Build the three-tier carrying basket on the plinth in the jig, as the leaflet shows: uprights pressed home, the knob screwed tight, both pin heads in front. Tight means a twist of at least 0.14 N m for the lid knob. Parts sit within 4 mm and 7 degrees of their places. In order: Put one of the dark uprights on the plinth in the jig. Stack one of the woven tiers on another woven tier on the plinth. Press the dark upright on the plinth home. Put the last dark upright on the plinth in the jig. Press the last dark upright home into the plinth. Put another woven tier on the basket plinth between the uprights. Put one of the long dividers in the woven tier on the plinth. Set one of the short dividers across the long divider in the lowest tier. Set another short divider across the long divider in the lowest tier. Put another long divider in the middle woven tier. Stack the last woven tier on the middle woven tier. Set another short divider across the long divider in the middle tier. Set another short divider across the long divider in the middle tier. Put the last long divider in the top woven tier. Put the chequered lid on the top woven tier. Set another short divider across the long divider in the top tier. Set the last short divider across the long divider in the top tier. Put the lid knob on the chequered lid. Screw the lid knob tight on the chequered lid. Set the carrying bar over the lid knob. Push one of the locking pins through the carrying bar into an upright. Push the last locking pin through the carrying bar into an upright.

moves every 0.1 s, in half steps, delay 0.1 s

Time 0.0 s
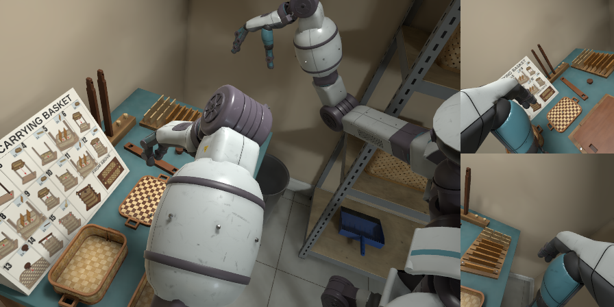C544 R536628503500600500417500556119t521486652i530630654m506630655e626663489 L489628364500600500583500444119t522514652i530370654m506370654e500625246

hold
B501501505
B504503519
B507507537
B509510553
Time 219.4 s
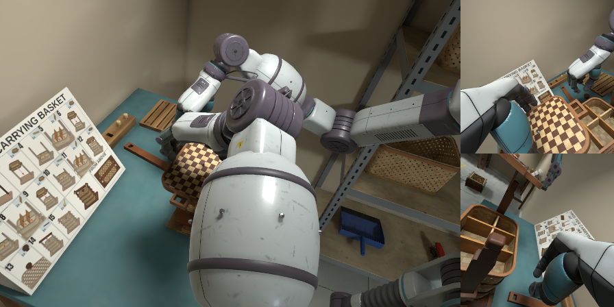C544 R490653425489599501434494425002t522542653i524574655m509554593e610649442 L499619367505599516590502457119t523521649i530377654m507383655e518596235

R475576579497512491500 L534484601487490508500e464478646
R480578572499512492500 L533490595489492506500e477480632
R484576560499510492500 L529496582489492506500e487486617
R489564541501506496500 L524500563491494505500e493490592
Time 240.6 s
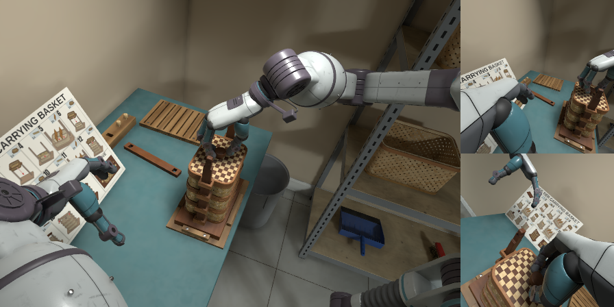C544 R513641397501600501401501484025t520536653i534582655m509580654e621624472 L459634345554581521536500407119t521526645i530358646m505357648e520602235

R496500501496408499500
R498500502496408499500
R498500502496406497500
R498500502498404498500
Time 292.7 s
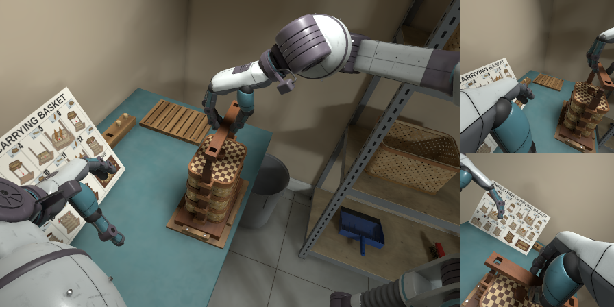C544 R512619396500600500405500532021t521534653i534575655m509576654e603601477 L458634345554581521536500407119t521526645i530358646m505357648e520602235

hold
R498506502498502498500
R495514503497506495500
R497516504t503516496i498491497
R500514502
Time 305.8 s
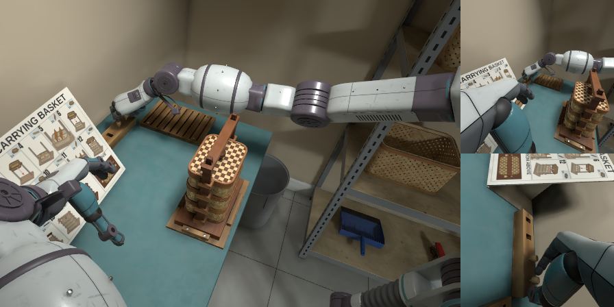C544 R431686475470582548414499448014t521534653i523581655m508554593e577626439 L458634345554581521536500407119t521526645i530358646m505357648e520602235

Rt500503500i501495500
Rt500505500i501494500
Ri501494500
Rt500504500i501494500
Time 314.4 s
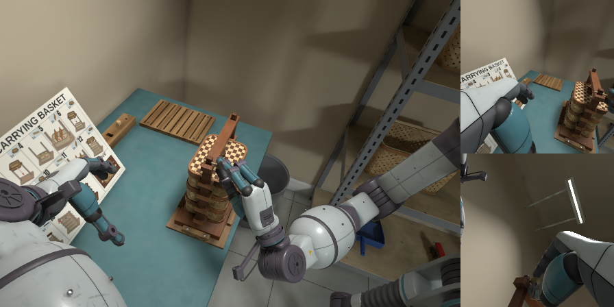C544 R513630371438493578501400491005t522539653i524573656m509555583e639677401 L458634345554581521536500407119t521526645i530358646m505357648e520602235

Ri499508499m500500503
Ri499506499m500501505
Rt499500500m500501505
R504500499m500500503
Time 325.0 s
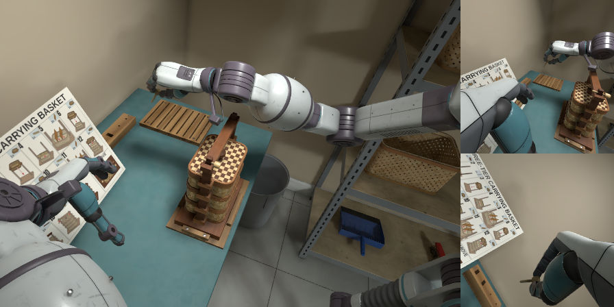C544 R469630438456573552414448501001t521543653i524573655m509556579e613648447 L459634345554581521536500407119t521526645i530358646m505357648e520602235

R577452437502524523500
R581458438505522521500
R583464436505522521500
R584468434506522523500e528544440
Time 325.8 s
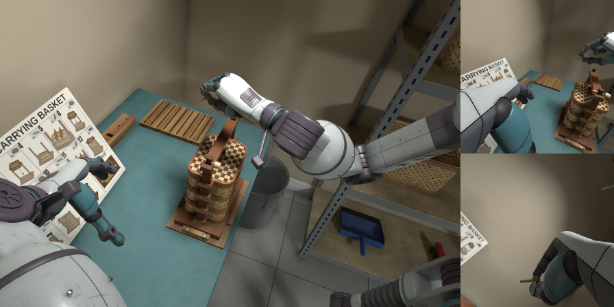C544 R502614415452555568439423519001t521543653i524573655m509556579e627667424 L458635345555581521536500407119t521526645i530358646m505357648e520602235

R591512454515516531500e583524475
R587524465519512531500e592514495
R580536481521510532500e595504515
R572544493521506532500t503509497e590492533
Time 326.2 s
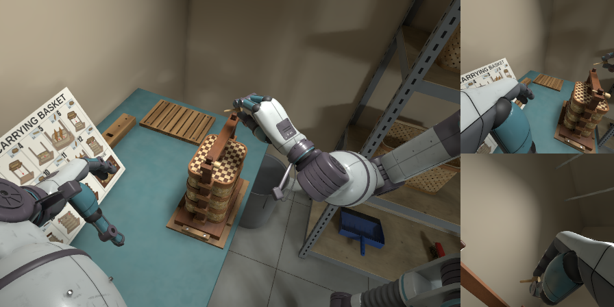C544 R524616405448534579463408514001t521543653i524573655m509556579e645671419 L459635344554581521536500407119t521526645i530358646m505357648e520602235

R562550502521502532500e582482546
R553552509520498529500
R542550515518496527500
R530544517517496523500
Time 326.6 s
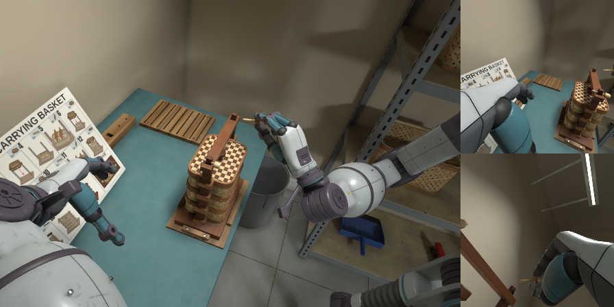C544 R537624407443510581485401502001t522543653i524573655m509556579e662668428 L459634345554581521536500407119t521526645i530358646m505357648e520602235

R517536519513496518500
R503526517508496511500
R488514512t501508498i501493498
R480506509502500500500t501505499i501496499
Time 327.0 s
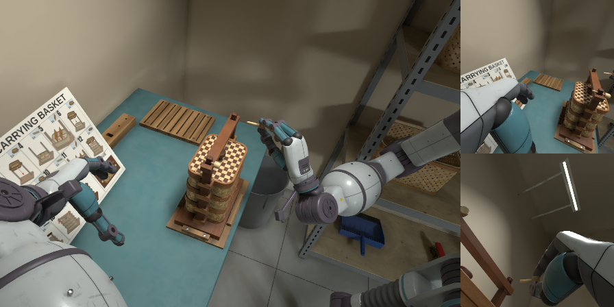C544 R539630410439496580497400494001t522543653i524573655m509556579e668664436 L458634345554581521536500407119t521526645i530358646m505357648e520602235

R481502507t501504499m500499502
R487502504i500496499m500499503
Rm500499503
Rm500500503
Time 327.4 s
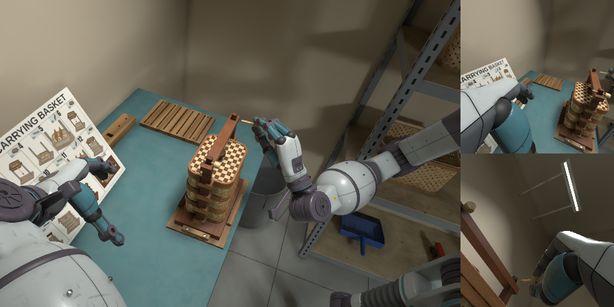C544 R536630411440496580497400493002t522542653i524573655m509555581e665664436 L458634345554581521536500407119t521526645i530358646m505357648e520602235

hold
hold
R500500502500500502500
R498502502501500504500
R496502501
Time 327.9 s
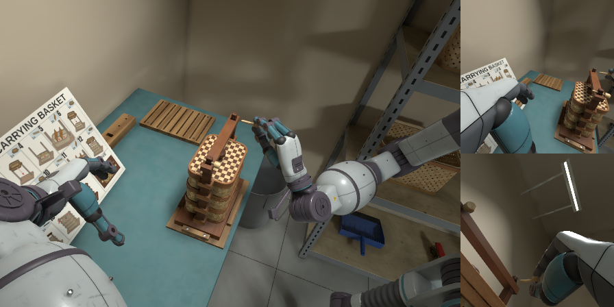C544 R536630412440496580498400493002t522542653i524573655m509555583e665664436 L458634345554581521536500407119t521526645i530358646m505357648e520602235

R496502501501500504500
R498502502501500504500
R498502502503500505500
R493502503
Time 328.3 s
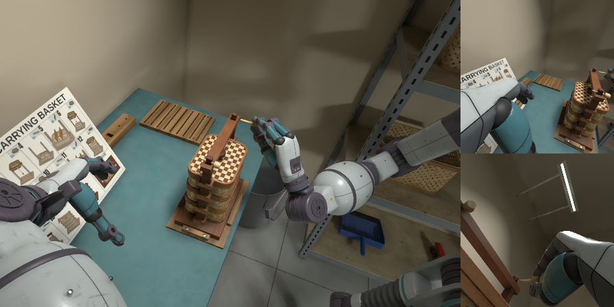C544 R535630412440493580501400492002t522542653i524573655m509555583e664664436 L458634345554581521536500407119t521526645i530358646m505357648e520602235

R491502505502500502500
R489502504500500502500
R489504502
R489502502
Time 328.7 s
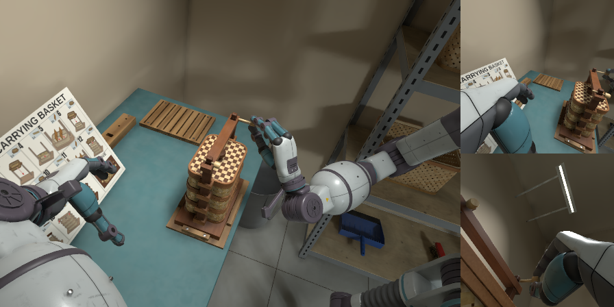C544 R534631413440491579503400491002t522542653i524573655m509555583e662664436 L458634345554581521536500407119t521526645i530358646m505357648e520602235

R491502503
R491500503
R493500503
R495500503
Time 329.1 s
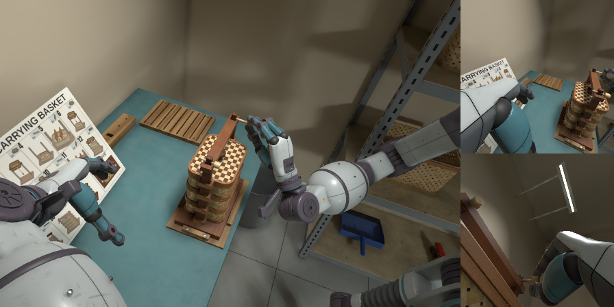C544 R532631413440491580503400491002t522542653i524573655m509555583e661664436 L458634345554581521536500407119t521526645i530358646m505357648e520602235

hold
hold
hold
R496500499
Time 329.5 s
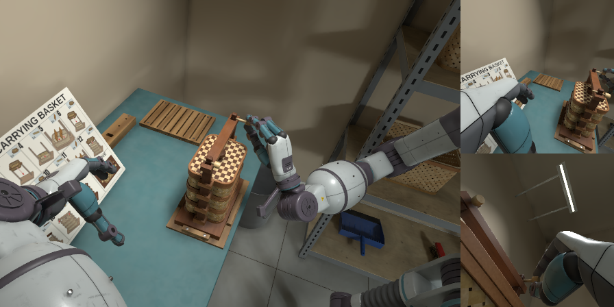C544 R531631414440491579503400491002t522542653i524573655m509555583e661664436 L458634345554581521536500407119t521526645i530358646m505357648e520602235

R490500500
R485500504
R485500506
R487500506
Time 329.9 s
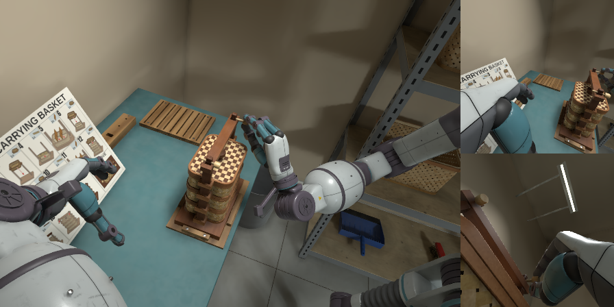C544 R529631414440491580503400491002t522542653i524573655m509555583e659665435 L458634345554581521536500407119t521526645i530358646m505357648e520602235

R489500504
hold
hold
hold
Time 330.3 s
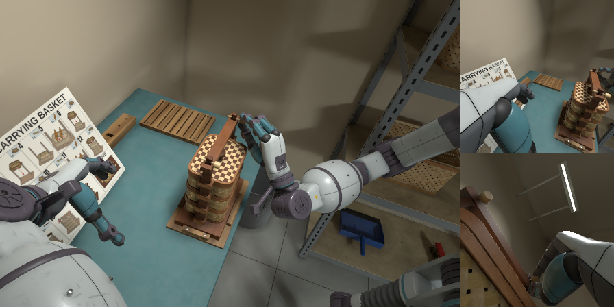C544 R527631415440491580503400491002t522542653i524573655m509555583e658665435 L458634345554581521536500407119t521526645i530358646m505357648e520602235

Rt500502500i500498500
Rt499500500i500499500
Rt500499500i500501500
hold
Rt501499500i500501500
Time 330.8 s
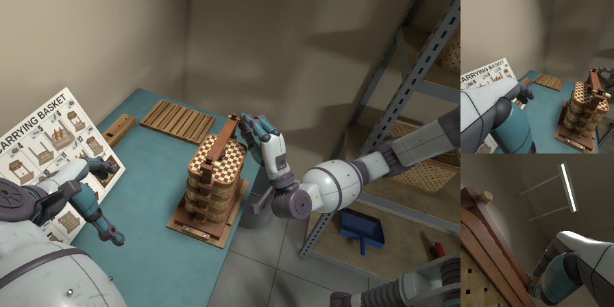C544 R527631415440491579503400491003t521541653i524574656m509555584e658665435 L458634345554581521536500407119t521526645i530358646m505357648e520602235

Ri500501500
Rt500495500i499505500
Rm500500503
Rm500501504
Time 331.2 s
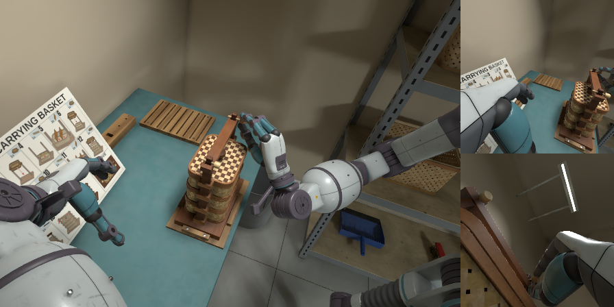C544 R527631415440491579503400491006t522539653i524576655m509555584e658665435 L458634345554581521536500407119t521526645i530358646m505357648e520602235

Rt500499500m500502504
Rm500500503
Rm500500503
R507500497
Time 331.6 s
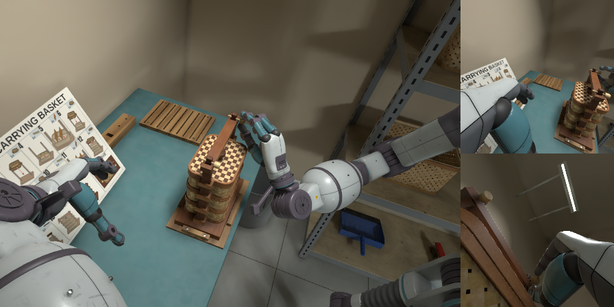C544 R527631415440491579503400491012t522536653i523580655m509556588e658665435 L458634345554581521536500407119t521526645i530358646m505357648e520602235

R515498494m499500502
R524504492e515496506
R528512488m500499502
R525522486
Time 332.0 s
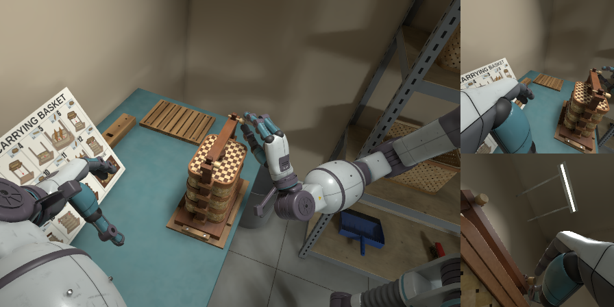C544 R530631414440491579503400491011t522536653i523580655m508556591e660664436 L458634345554581521536500407119t521526645i530358646m505357648e520602235

R514532488
R501528494m500500501
R492516501
R485504506
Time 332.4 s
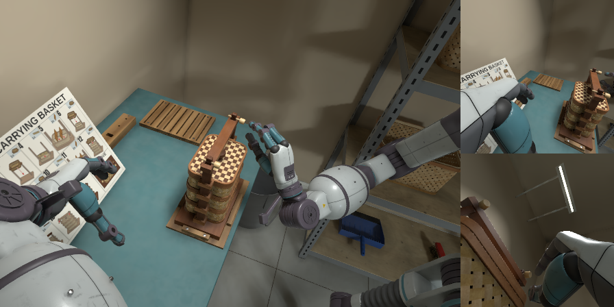C544 R533636411440491579503400491011t522536653i523580655m509555592e662665434 L459634345554581521536500407119t521526645i530358646m505357648e520602235

R485500508
R485498508
R487498506
R489500504
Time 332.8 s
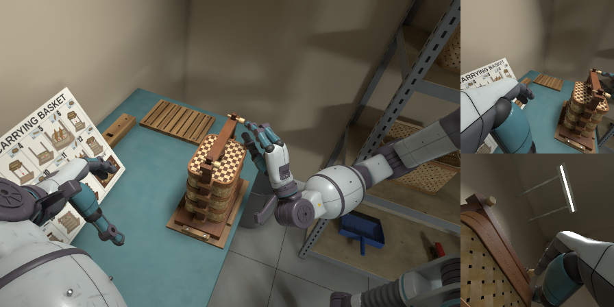C544 R530637413440491580503400491011t520537653i523580655m509555593e660665434 L459634345554581521536500407119t521526645i530358646m505357648e520602235

hold
Rt503499501
hold
Rt504498501
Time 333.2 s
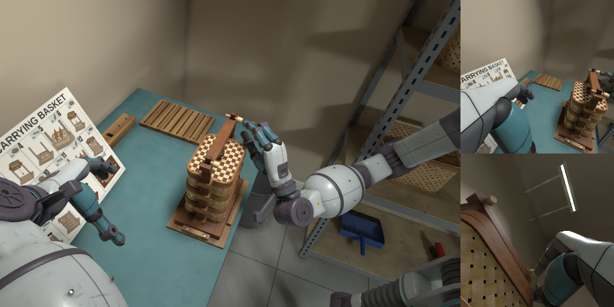C544 R529637413440491579503400491009t519538653i523580655m509555593e660665434 L459634345554581521536500407119t521526645i530358646m505357648e520602235

hold
R500500500t505497500
R507500497
R515502494
R522502491t504498501
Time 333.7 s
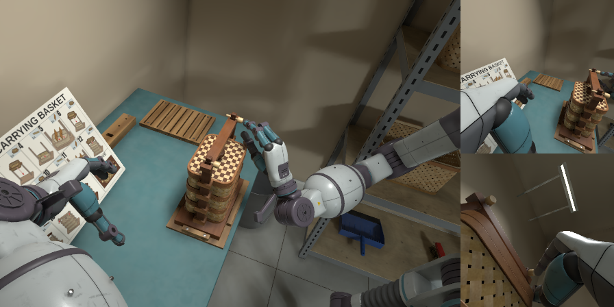C544 R530637413440491579502400491011t520536653i523580655m509555593e660665435 L459634345554581521536500407119t521526645i530358646m505357648e520602235

R524500492
R519498493t499501500
Rt497502499
hold
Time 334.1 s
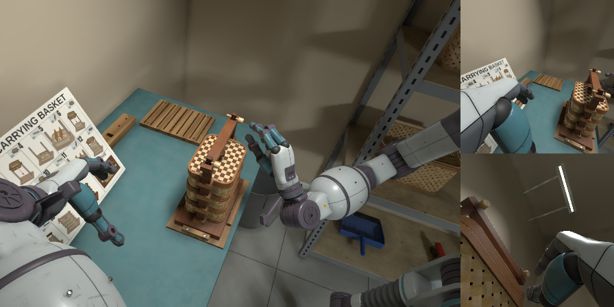C544 R535637411440491579503400491013t524534654i523580655m509555593e663665435 L458634344554581521536500407119t521526645i530358646m505357648e520602235

R500500500
hold
hold
Re506504491
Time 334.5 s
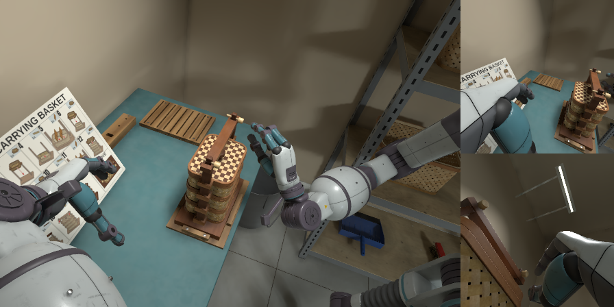C544 R535637411440491579503400491011t522536653i523580655m509555593e664665434 L458634345554581521536500407119t521526645i530358646m505357648e520602235

Re519514471
Re530522452
Re534524443
Re526518454
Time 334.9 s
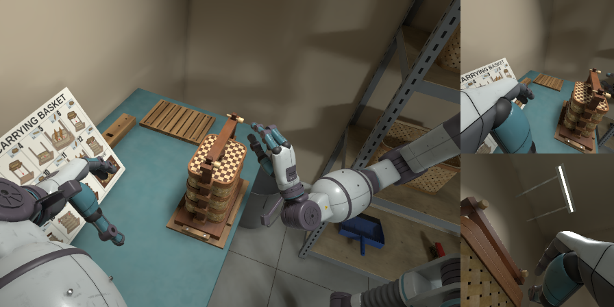C544 R535637411440491580503400491011t522536653i523580655m509555593e667668429 L458635345554581521536500407119t521526645i530358646m505357648e520602235

hold
R500502500
hold
hold
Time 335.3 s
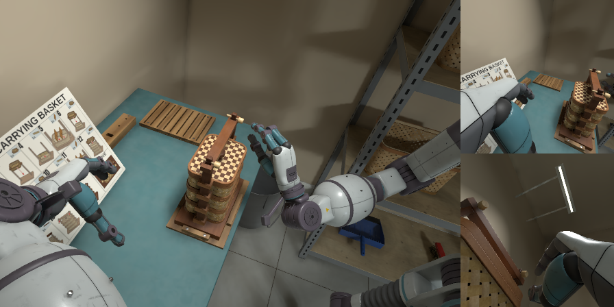C544 R535637411440491580503400491011t522536653i523580655m509555593e670670423 L459634344554581521536500407119t521526645i530358646m505357648e520602235

hold
R509494497t500499500i500501499
R521488493t500495500i500505499
R539478486500500498500t500492500i499508499
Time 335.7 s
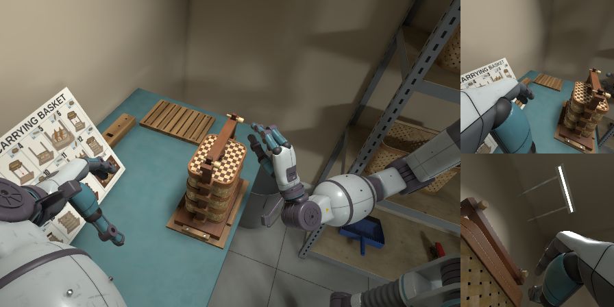C544 R536637411440491580503400491011t522536653i523580655m509555593e671670423 L458634345554581521536500407119t521526645i530358646m505357648e520602235

R554470480499500496500t500490500i499510500
R565464474499500496500t500489500i499511500
R569460473499500496500t500489500i499511500
R560464477501502496500
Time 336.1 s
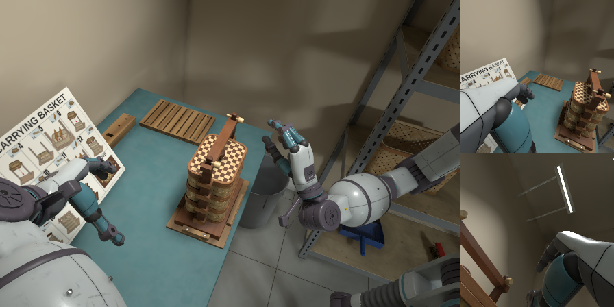C544 R546631407440493579500400492027t521525653i522591654m509555593e680668423 L458634345554581521536500407119t521526645i530358646m505357648e520602235

R548472481500502498500
R532482487
R519490493500500500500
R509494497
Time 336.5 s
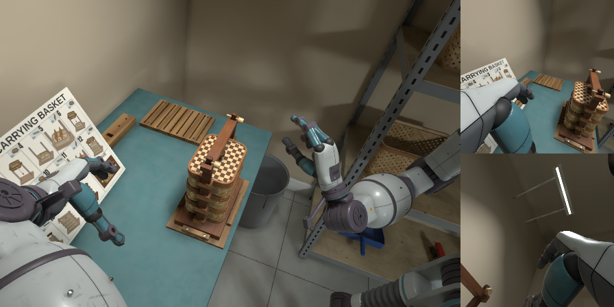C544 R557625403440495580498400493038t521518653i522598654m509555593e688666423 L459634345554581521536500407119t521526645i530358646m505357648e520602235

hold
hold
hold
hold
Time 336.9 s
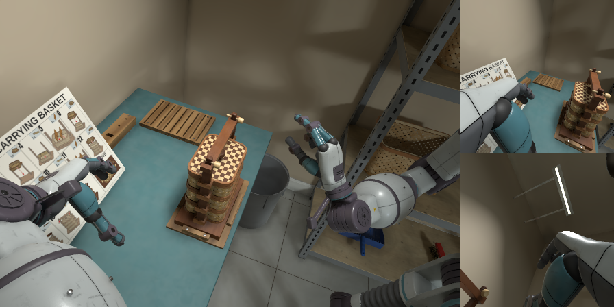C544 R558624403440495580498400493038t521518653i522598654m509555593e689665423 L458634345554581521536500407119t521526645i530358646m505357648e520602235

hold
hold
hold
hold
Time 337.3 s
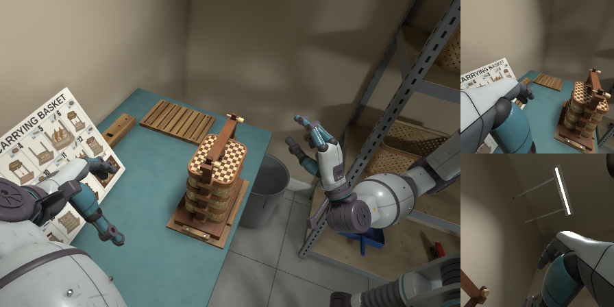C544 R558624403440495580498400492038t521518653i522598654m509555593e689665423 L458634345554581521536500407119t521526645i530358646m505357648e520602235

hold
hold
hold
hold
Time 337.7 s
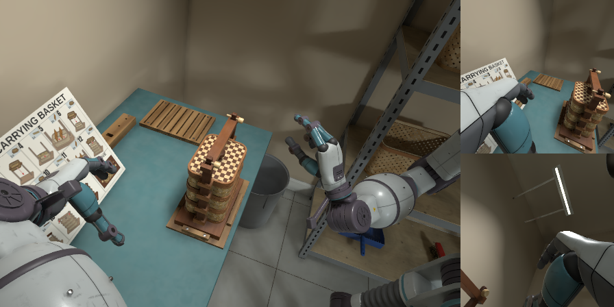C544 R558624403440495580498400492038t521518653i522598654m509555593e689665423 L458634345554581521536500407119t521526645i530358646m505357648e520602235

done
